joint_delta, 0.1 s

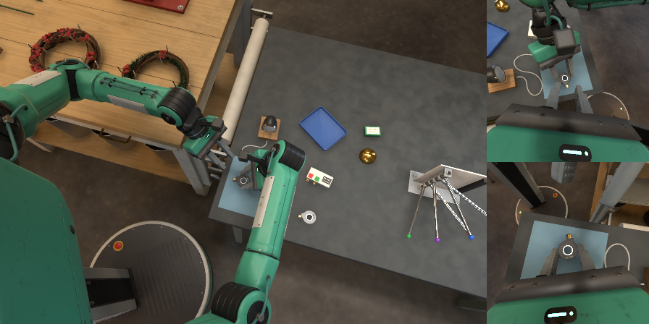R joints 55 -7 -68 53 -104 97 -110, 529 136 910, -49 14 -86, 27 96 0, 38. L joints 12 46 -26 127 57 -68 169, 487 182 1012, 36 -53 -77, -83 -56 0, 29. Torso joints 789. Camera 428 -118 1850, 12 31 -94, 94 -35 0

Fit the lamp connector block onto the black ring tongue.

R505537529573513517584490 L502498498500498498501500
